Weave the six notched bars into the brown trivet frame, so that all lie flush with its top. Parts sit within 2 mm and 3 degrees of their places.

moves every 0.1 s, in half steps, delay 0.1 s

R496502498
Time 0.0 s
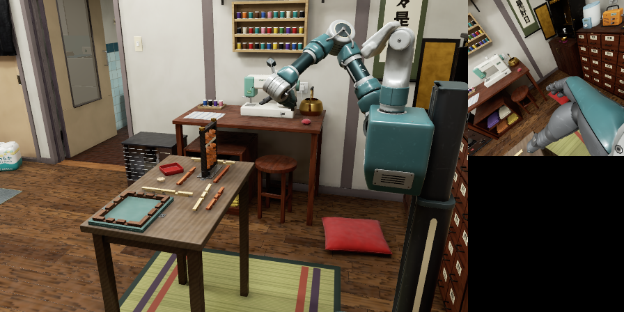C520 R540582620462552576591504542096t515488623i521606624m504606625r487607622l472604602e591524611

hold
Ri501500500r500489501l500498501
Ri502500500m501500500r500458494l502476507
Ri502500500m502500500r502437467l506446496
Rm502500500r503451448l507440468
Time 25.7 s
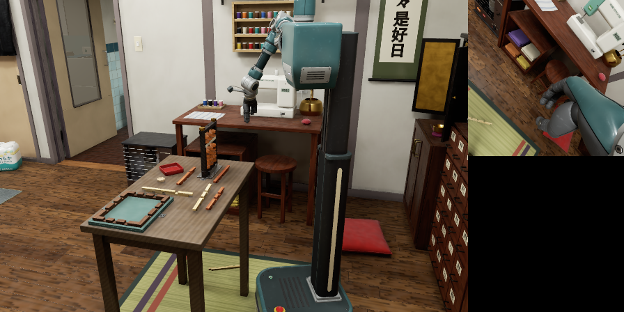C520 R519636752500599485503515599022t515528624i523566625m507565625r491540566l479539559e562515730

B498498500
B499493500
B495485500
B492478500
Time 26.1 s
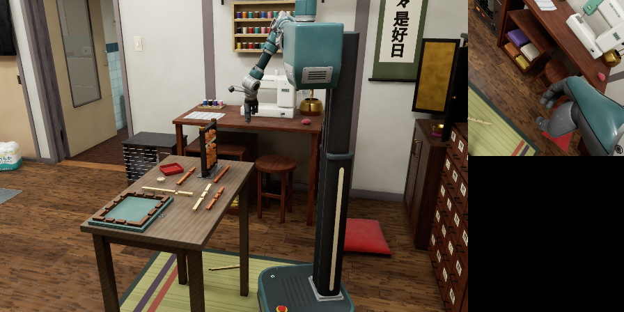C520 R519636753500599485502515599022t515528624i523566625m507565625r491540566l479539559e562515733

B489472500
B487468500
B485463500
B485460499
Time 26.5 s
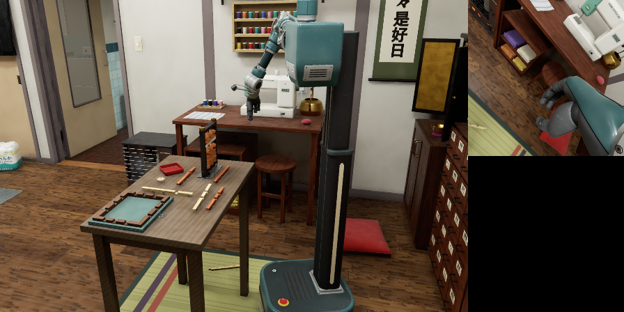C520 R523637767500599485503515599022t515528624i523566625m507565625r491540566l479539559e566515746

B484457499
B483455500
B483453500
B483453500
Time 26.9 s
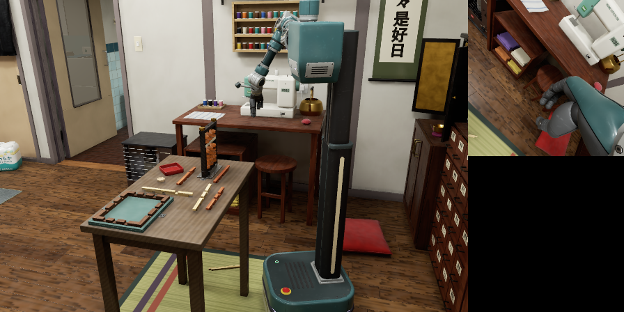C520 R529637786500599485503515599022t515528624i523566625m507565625r491540566l479539559e572515765

B483453499
B483455500
B484457500
B485461500
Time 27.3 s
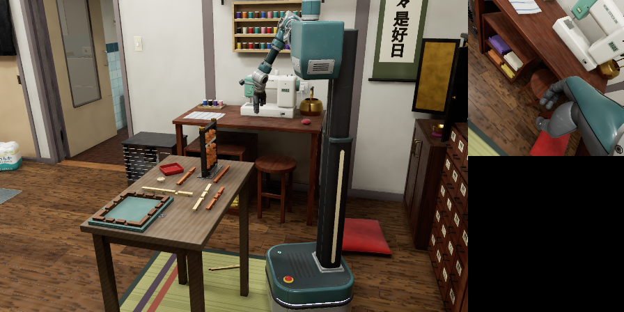C520 R535637806500599485503515599022t515528624i523566625m507565625r491540566l479539559e578515784

B487464499
B489469499
B491474500
B493480500
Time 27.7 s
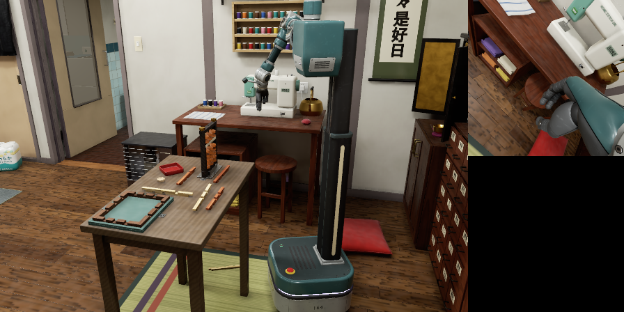C520 R539637820500599485503515599022t515528624i523566625m507565625r491540566l479539559e582514798

B495486500
B497493500
hold
hold
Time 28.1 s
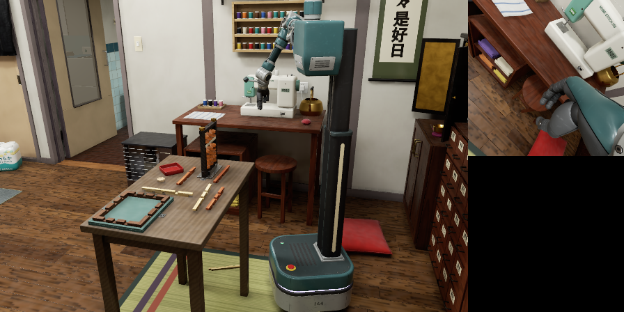C520 R540636823500599485503515599022t515528624i523566625m507565625r491540566l479539559e583514802

hold
hold
hold
hold
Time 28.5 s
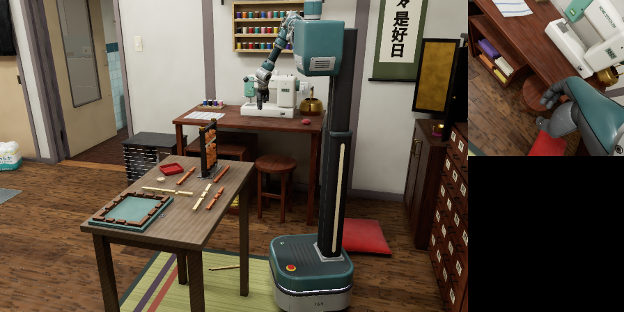C520 R540636823500599485503515599022t515528624i523566625m507565625r491540566l479539559e583515801

hold
hold
R488494485500490500500t500497500i500503500m500504500
R471486469500476500500t500491500i500509500m500509500
R449476447498460499500
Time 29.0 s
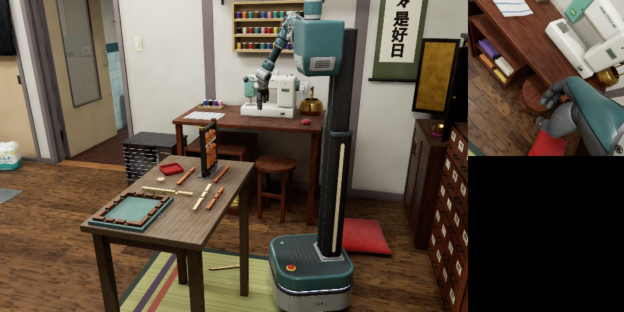C520 R538636821500599485498515599026t515527624i523567625m507567625r491540566l479539559e583514801

R429468428498446499500
R417466413496436498500
R412466404496432498500
R411470401496428500500
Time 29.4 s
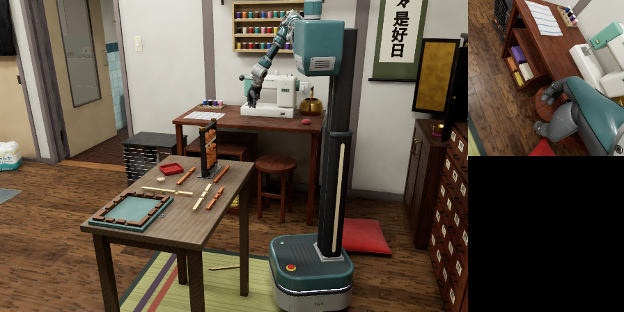C520 R524629807508599485461517590040t515520624i523574625m507574625r491540566l479539559e582514801

R412472399497426501500
R417476399496426503500
R420482401496424503500
R425490401496420503500
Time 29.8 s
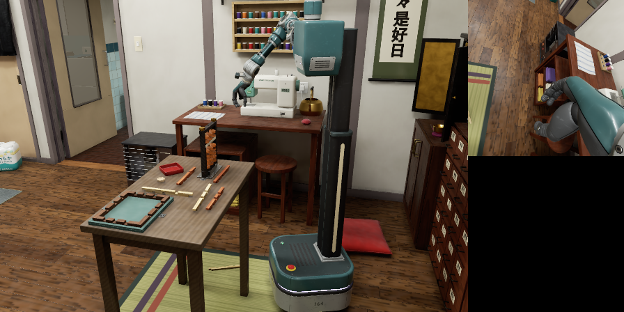C520 R506623786514598488421518558040t515519624i523574625m507574625r491540566l479539559e577518802

R428496400495416504500
R436504402495416504500
R445514405495416506500
R456526410496416507500
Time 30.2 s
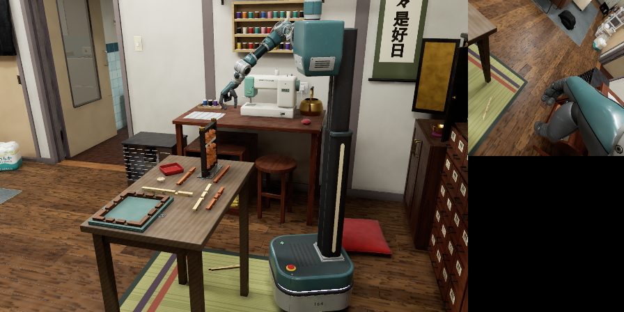C520 R492623766517598495402517504040t515519624i523574625m507574625r491540566l479539559e569529802

R465536415495414509500
R474544419495416509500
R482550426495418511500
R492560433495418509500e451558477
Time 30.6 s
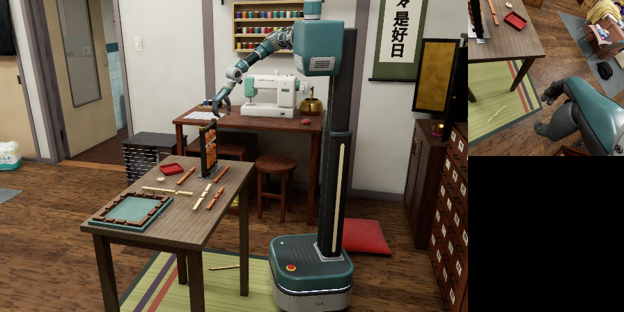C520 R484630749513599500416511447040t515519624i523574625m507574625r491540566l479539559e559542799

R501568437495418509500e449560472
R506574440495416509500
R515580445495414511500
R520582452495418509500
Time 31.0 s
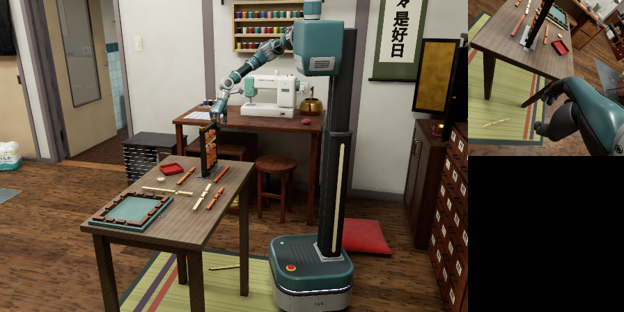C520 R484644737507600502459504409040t515519624i523574625m507574625r491540566l479539559e549556792

R521578459495424509500
R520562470497440505500
R514540480498458504500
R509520491501478503500
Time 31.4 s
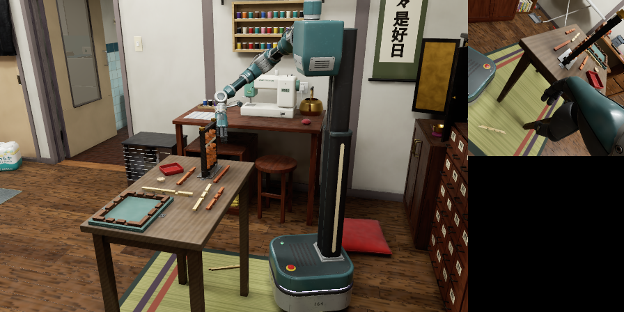C520 R488659729501600500506500400040t515519624i523574625m507574625r491540566l479539559e543568784

R504508497
hold
hold
hold
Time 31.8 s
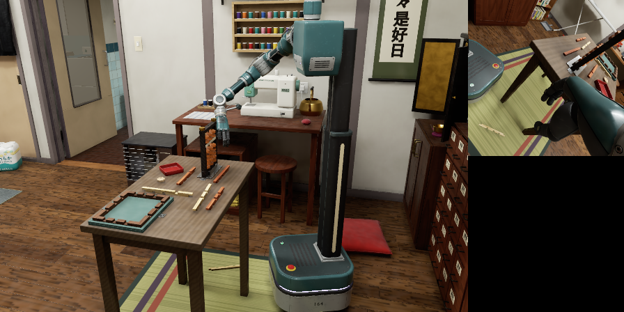C520 R488660729500600500512500401040t515519624i523574625m507574625r491540566l479539559e543568783

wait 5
R503506499e496500503
R503514499e496508503
R501522498e499520502
R501530498e502528501
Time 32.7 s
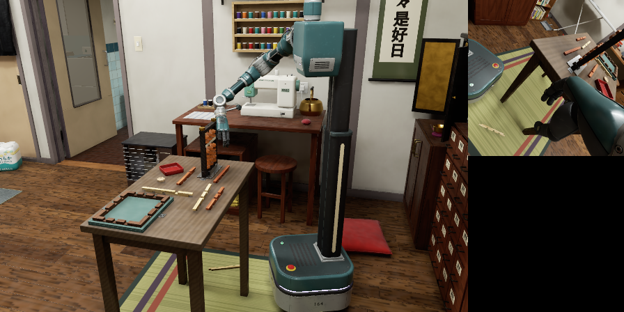C520 R488662729500600500512500401040t515519624i523574625m507574625r491540566l479539559e542570783

R503538499e502536501
R503544499e500542500
R503550499e501546498
R501554498e499548497
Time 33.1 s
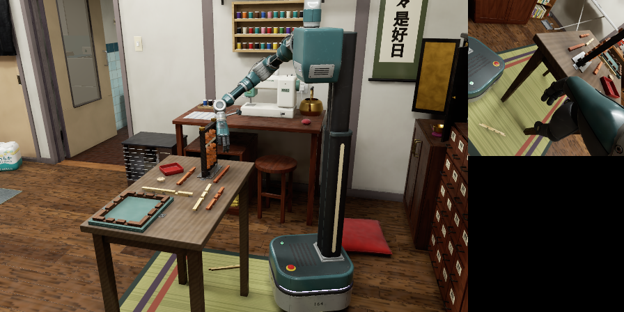C520 R488670729500600500512500401040t515519624i523574625m507574625r491540566l479539559e542579783

R501552498e499546497
R501546498e500542500
R501540498e501540503
R503542499e501542503
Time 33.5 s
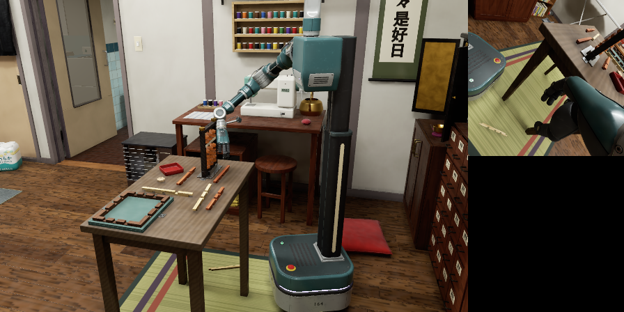C520 R488681729500600500512500401040t515519624i523574625m507574625r491540566l479539559e542588782

R503544499e501542503
R501546498e500544500
R501546498e500544500
R501544498e500542500
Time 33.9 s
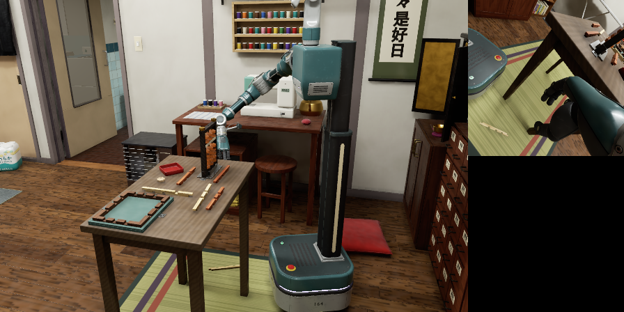C520 R488690729500600500512500401040t515519624i523574625m507574625r491540566l479539559e542598782

R503542499e501540503
R501544498e502542501
R501544498e500542500
R501542498e500542500
